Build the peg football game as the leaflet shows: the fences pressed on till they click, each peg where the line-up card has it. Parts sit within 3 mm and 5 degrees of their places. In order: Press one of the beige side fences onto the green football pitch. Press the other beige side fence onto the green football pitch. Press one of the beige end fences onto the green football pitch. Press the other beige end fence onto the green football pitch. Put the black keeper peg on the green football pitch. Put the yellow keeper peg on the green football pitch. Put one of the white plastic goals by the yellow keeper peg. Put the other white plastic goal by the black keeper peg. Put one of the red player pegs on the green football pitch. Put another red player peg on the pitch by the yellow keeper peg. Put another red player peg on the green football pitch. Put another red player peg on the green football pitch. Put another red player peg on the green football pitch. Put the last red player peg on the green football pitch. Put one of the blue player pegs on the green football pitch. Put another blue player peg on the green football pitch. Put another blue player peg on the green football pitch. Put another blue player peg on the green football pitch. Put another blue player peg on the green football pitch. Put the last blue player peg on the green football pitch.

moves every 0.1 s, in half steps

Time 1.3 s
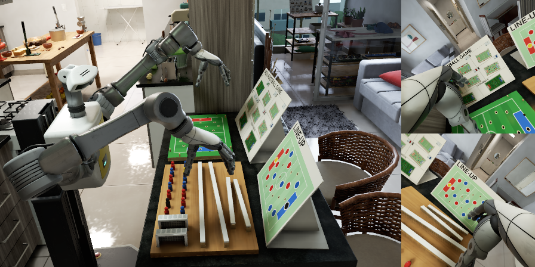C527 R502636457500600500600500510104t509490633i525612635m507613635r489613631e398611422 L510616587500600500400500490104t509510633i525388635m506387635r489387631e448597662

R496498501 L498498502
R496496501 L498496502
R496490501e499484504 L496490501e502494498
R495480503e499476504 L495480503e502484498
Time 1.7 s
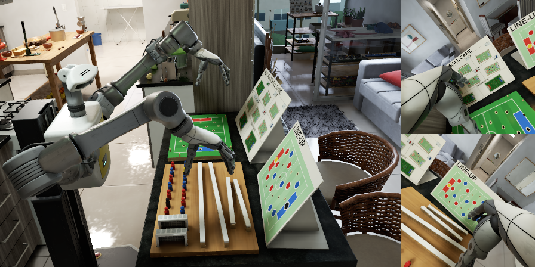C527 R502635457500600500600500510104t509490633i525612635m507613635r489613631e398610422 L510615587500600500400500490104t509510633i525388635m506387635r489387631e448597661

R495470503e502468502 L497472504e502474498
R495464503e502460502 L497466504e502468498
R498458502e499452504 L498458502e503462496
R496450501e498446508 L498450502e503458495
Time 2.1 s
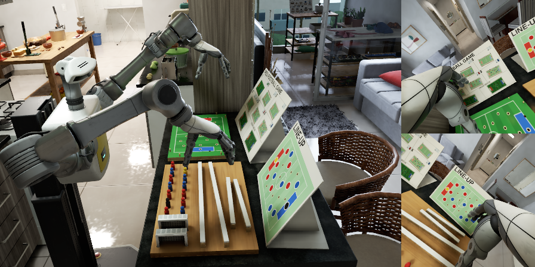C527 R502626457500600500600500510104t509490633i525612635m507613635r489613631e398603422 L510607587500600500400500490104t509510633i525388635m506387635r489387631e448589661

R496446501e498442510 L496446501e501456494
R495452503e499448506 L495452503e503460496
R495456503e501452504 L497456504e502460498
R498456502e501452504 L497458504e502460498
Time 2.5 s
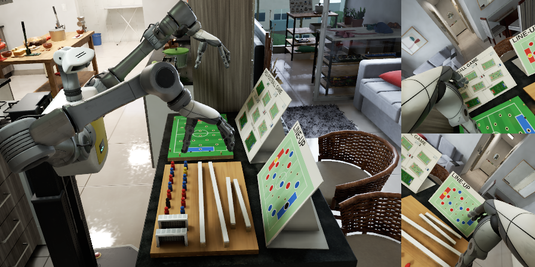C527 R502616457500600500600500510104t509490633i525612635m507613635r489613631e397592423 L510596587500600500400500490104t509510633i525388635m506387635r489387631e448580661

R498456502e501452504 L498458502e502460498
R496460501e500456502 L498460502e502462498
R496458501e499454504 L497458504e502462498
R495458503e499454504 L495458503e502464498
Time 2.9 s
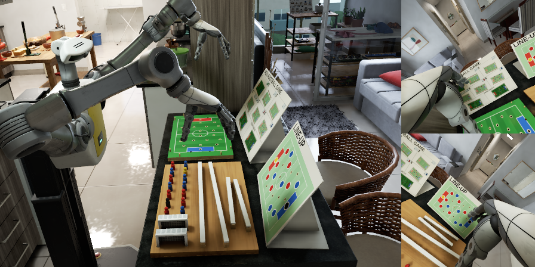C527 R502607457500600500600500510104t509490633i525612635m507613635r489613631e397583423 L510587587500600500400500490104t509510633i525388635m506387635r489387631e448571661

R495460503e502456502 L495460503e504464499
R495458503e502454502 L497460504e502462498
R496458501e499452504 L498458502e503460496
R496456501e499452504 L498456502e503460496
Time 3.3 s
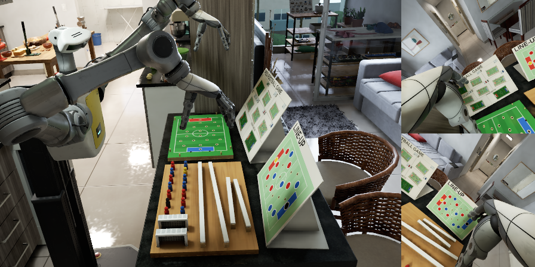C527 R502598457500600500600500510104t509490633i525612635m507613635r489613631e397574423 L510578587500600500400500490104t509510633i525388635m506387635r489387631e448562661

R495456503e501454504 L498458502e502462498
R495460503e501456504 L495462503e502464498
R496462501e499456504 L495462503e502466498
R496460501e499454504 L497458504e503464496
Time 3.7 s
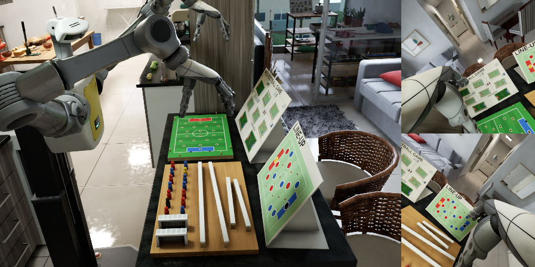C527 R502590457500600500600500510104t509490633i525612635m507613635r489613631e397566423 L510570587500600500400500490104t509510633i525388635m506387635r489387631e448553661

R495460503e502456502 L497460504e504464499
R495456503e501452504 L496458501e502462498
R496456501e501452504 L496458501e503462496
R496456501e499452504 L497458504e503462496
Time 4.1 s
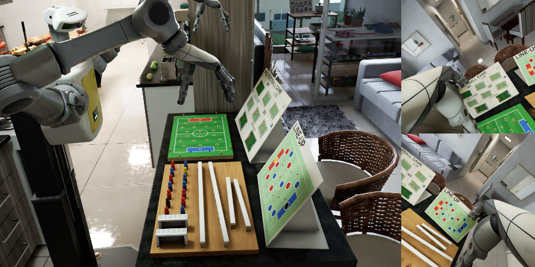C527 R502580457500600500600500510104t509490633i525612635m507613635r489613631e397557423 L510561587500600500400500490104t509510633i525388635m506387635r489387631e448544661

R495458503e499452504 L497458504e502462498
R495458503e501452504 L497458504e502460498
R495458503e501452504 L495458503e502460498
R495458503e501454504 L495458503e502462498
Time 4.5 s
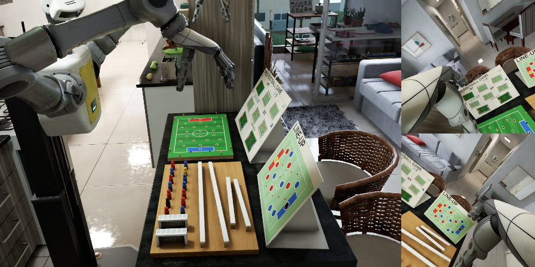C527 R502571457500600500600500510104t509490633i525612635m507613635r489613631e397548422 L510552587500600500400500490104t509510633i525388635m506387635r489387631e448535661

R496462501e502458502 L498462502e504464499
R496470501e503464496 L498472502e506468501
R495480503e502474498 L497480504e504478501
R495490503e500484502 L497488504e502490498
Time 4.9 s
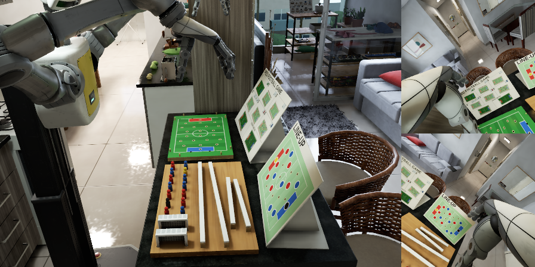C527 R502566457500600500600500510104t509490633i525612635m507613635r489613631e398542421 L510547587500600500400500490104t509510633i525388635m506387635r489387631e448528662

Re499488506
hold
hold
hold
B499498500
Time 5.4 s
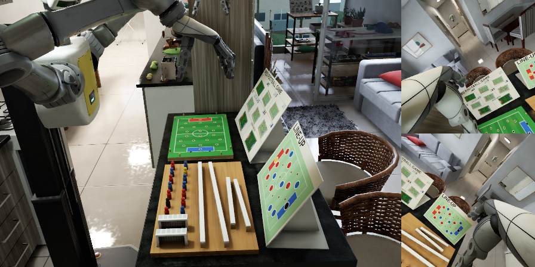C527 R502566457500600500600500510104t509490633i525612635m507613635r489613631e398541422 L510547587500600500400500490104t509510633i525388635m506387635r489387631e448527662

B497491498
B495482496
B492472494
B489463493
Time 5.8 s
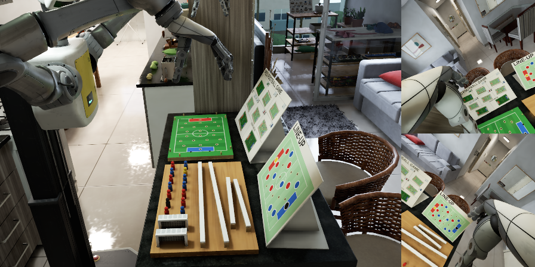C527 R499565450500600499600500508104t509490633i525612635m507613635r489613631e395542413 L509547580500600499400500491104t509510633i525388635m506387635r489387631e448527653

B487456491
B485451490
B484447489
B483444488
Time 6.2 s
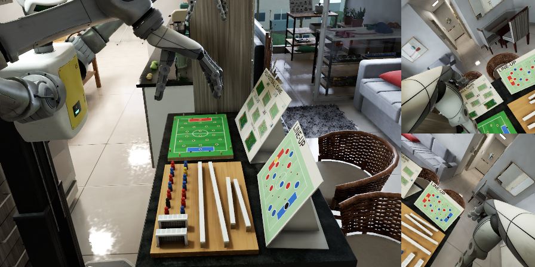C527 R491566422500600500600500506104t509490633i525612635m507613635r489613631e386542391 L505546552500600500400500494104t509510633i525388635m506387635r489387631e446527629

B482443488
B483444489
B484446489
B485450489
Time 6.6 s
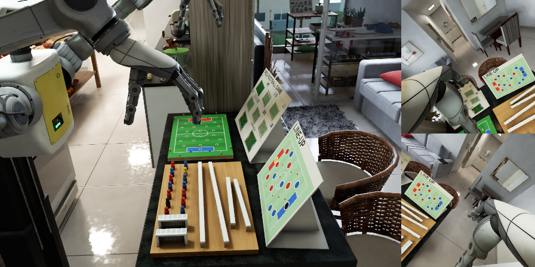C527 R481566392500600500600500502104t509490633i525612635m507613635r489613631e374541365 L499546521500600500400500498104t509510633i525388635m506387635r489387631e443527601

B487456491
B489464493
B492472494
B494481496
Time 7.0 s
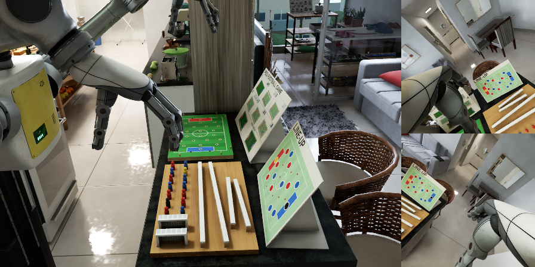C527 R473566372500600500600500500104t509490633i525612635m507613635r489613631e366540349 L495546501500600500400500500104t509510633i525388635m506387635r489387631e440528582

B497491498
hold
hold
hold
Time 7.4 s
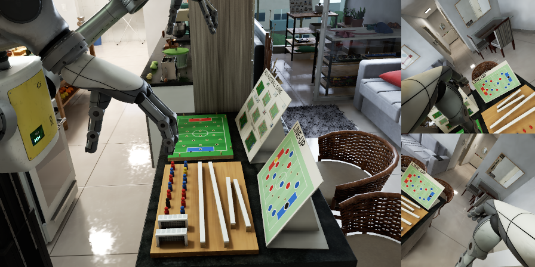C527 R472566371500600500600500499104t509490633i525612635m507613635r489613631e365540346 L494547500500600500400500501104t509510633i525388635m506387635r489387631e440528580

L495498497
hold
hold
hold
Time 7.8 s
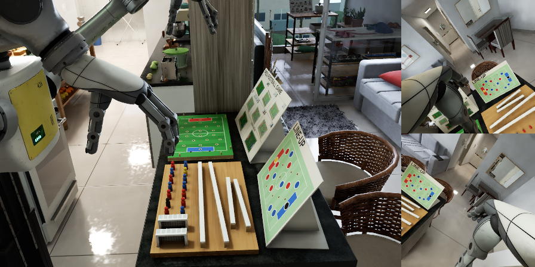C527 R472566370500600500600500499104t509490633i525612635m507613635r489613631e365542345 L494546498500600500400500501104t509510633i525388635m506387635r489387631e440527579

hold
hold
hold
hold
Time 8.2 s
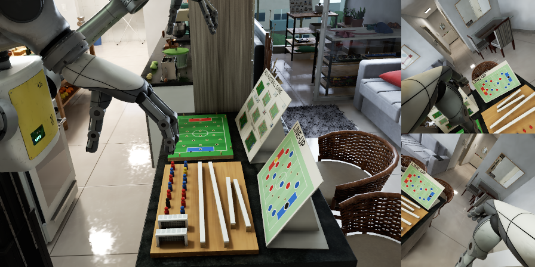C527 R472566371500600500600500499104t509490633i525612635m507613635r489613631e365541346 L494547499500600500400500501104t509510633i525388635m506387635r489387631e440527579

Lr499514501
Lr499542493
Li501500500r500564464
Lr501548446
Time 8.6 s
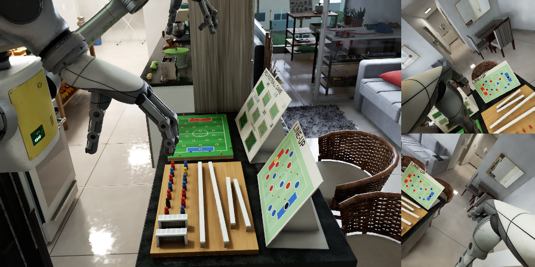C527 R472566370500600500600500499104t509490633i525612635m507613635r489613631e365541346 L494546499500600500400500501104t509510633i525388635m506387635r487436619e440527579

Lr502522456
hold
Lr501501493
Lt500497501i500501501m500501500r500499495
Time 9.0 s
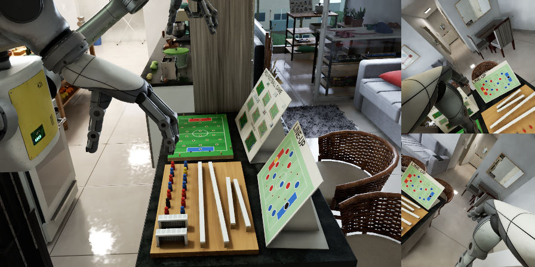C527 R472566370500600500600500499104t509490633i525612635m507613635r489613631e365541346 L494546499500600500400500501104t509510633i526388635m506387635r490458575e440527579

L496522497t501494501i500505501m500504500
L497554493500500498500t501491501i500508501m500508500
L498582489t502490500i500508500m500510500
L499598487498500498500t502491499i500503498m500510500
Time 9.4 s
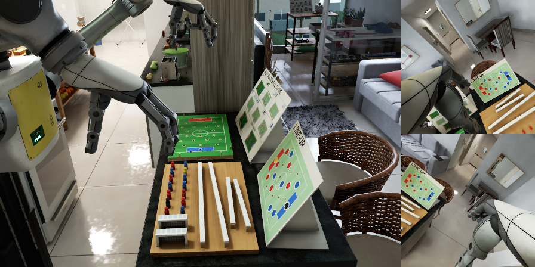C527 R472566370500600500600500499104t509490633i525612635m507613635r489613631e365541346 L494557497501600501400501501087t510500634i525398638m506396635r489456571e443532580

L499608485498498498500t501491500i500502498m500510500
L497608485498498498500t501491500i500503499m500510500e524546501
L497608485500500498500t502490500i500507500m500510500
L497606485501500496500t502490500i500509500m500511500
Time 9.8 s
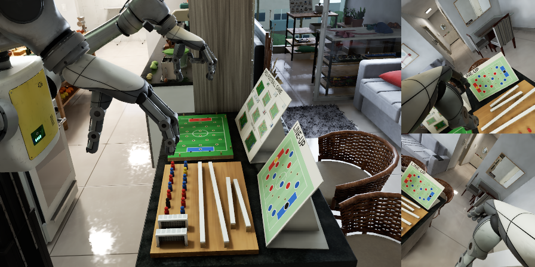C527 R472566370500600500600500499104t509490633i525612635m507613635r489613631e365541346 L495581493503600500400503500066t512488634i525404636m506409635r489456571e448542581

L497606483t502490500i500510500m500511500
L497608483498500498500t501491500i500510500m500511500
L497608485498500498500t501491500i500511500m500510500e526562485
L499606485498500498500t501491500i500511500m500510500e524564485
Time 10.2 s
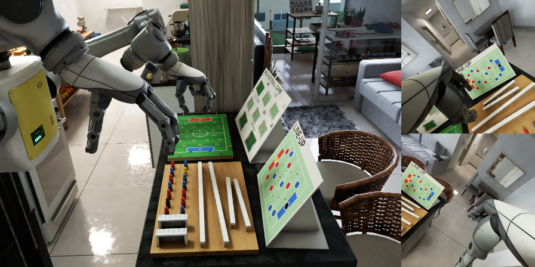C527 R472566370500600500600500499104t509490633i525612635m507613635r489613631e365541346 L495605489505600501400505500040t514476634i525417636m506423635r489456571e454555578

L497608485499498496500t501492500i500511500m500505500e523566478
L497608485t500498500i500506500m500504500
L497606483t500497500i500506500
L497608483499500496500t500496499i500504499m500503499
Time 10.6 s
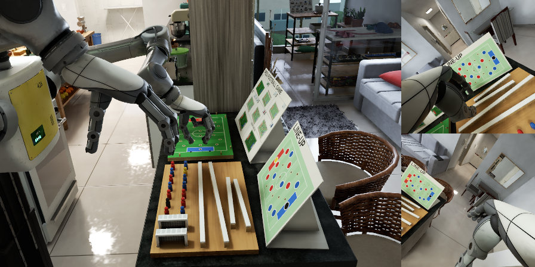C527 R472566370500600500600500499104t509490633i525612635m507613635r489613631e365541346 L495629485507600501400507499025t515470634i525428636m506430635r489456571e459571574

L499608485t500501500i500502500m500501500e512574474
L499606487t500501500i500501500e510572473
L498598489498500498500t500493498i500505499m500503499r500500499e505568477
L498586491499500496500t500499500i500501500m501500500r500501500e502560482
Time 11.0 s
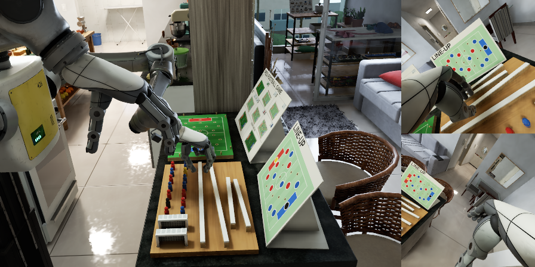C527 R472566370500600500600500499104t509490633i525612635m507613635r489613631e365541346 L495653481508600501400508499019t516467634i525432635m506432635r489456571e460586569

L497566493r500500501
L496550497r500500501
L498530502m500499500
hold
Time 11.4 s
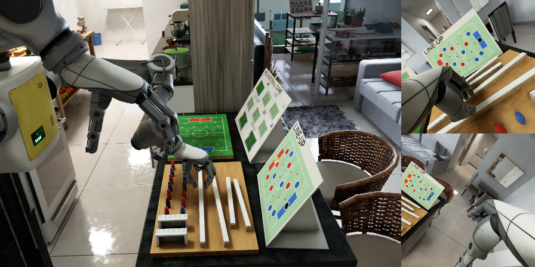C527 R472566370500600500600500499104t509490633i525612635m507613635r489613631e365541346 L495665480510600500400510499020t516468634i525431636m507431635r489457572e460595566

hold
hold
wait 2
L495496503
hold
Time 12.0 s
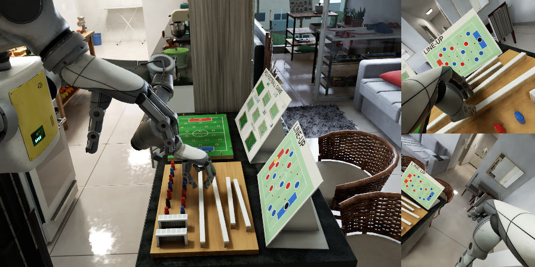C527 R472566370500600500600500499104t509490633i525612635m507613635r489613631e365541346 L495665480510600500400510499021t516468634i525431636m507431635r489457572e460595567

hold
L502516502500498500500
L504536503
L502544502e497524493
